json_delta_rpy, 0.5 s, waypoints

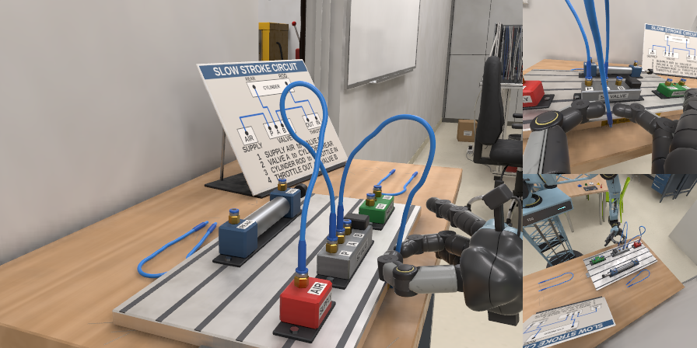R 524 410 50, 84 -53 -12, -52 -85 7, 10, tips 0 -19 157, 30 122 160, 0 14 158, -30 120 161. Base. Camera 604 1073 319, 13 -96 -24, -99 -14 0

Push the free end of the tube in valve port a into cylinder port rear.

{"arm": {"position": {"x": -0.4, "y": 0.2, "z": -0.1}, "rotation": {"roll": 0.0, "pitch": 0.5, "yaw": 0.5}, "grip": 0.00, "thumb": {"thumb_x": 0.0, "thumb_y": 7.0, "thumb_z": 1.3}, "index": {"index_x": 0.0, "index_y": 2.8, "index_z": -3.2}, "middle": {"middle_x": 0.0, "middle_y": -6.5, "middle_z": 2.2}, "ring": {"ring_x": 0.0, "ring_y": 5.3, "ring_z": -4.2}}}
